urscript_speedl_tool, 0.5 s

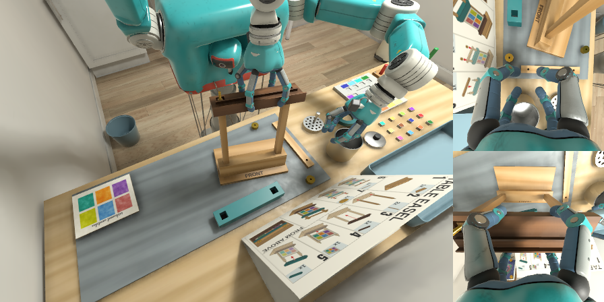R 75 351 389, 5 98 -18, 84 -14 -53, 87, tips 0 -52 123, 51 0 123, 0 48 123, -48 0 123. L 293 483 375, -49 86 -15, -85 -43 31, 39, tips 0 26 123, 26 0 123, 0 -26 123, -26 0 123. Base. Camera 646, -2 83 55, 100 2 0

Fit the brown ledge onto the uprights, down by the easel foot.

speedl(in_tool([0.000, -0.001, 0.066, 0.00, -0.01, 0.00]), a=5) # right
rq_move(109) # right
set_thumb([0.000, 0.000, 0.000]) # right
set_index([0.000, 0.000, 0.000]) # right
set_middle([0.002, 0.000, 0.000]) # right
set_ring([0.000, 0.000, 0.000]) # right
speedl(in_tool([0.000, 0.000, 0.000, 0.00, 0.00, 0.00]), a=5) # left
rq_move(176) # left
set_thumb([0.000, 0.000, 0.000]) # left
set_index([0.000, 0.000, 0.000]) # left
set_middle([0.000, 0.000, 0.000]) # left
set_ring([0.000, 0.000, 0.000]) # left
set_base([0.000, 0.000, 0.000])
